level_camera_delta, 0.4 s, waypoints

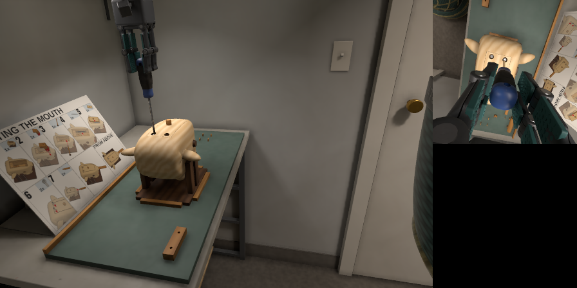R -190 103 718, 1 100 0, -96 0 29, 31. Base. Camera 1329, -2 42 91, 100 4 0

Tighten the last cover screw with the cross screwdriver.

R503501501499405500469 B500500500
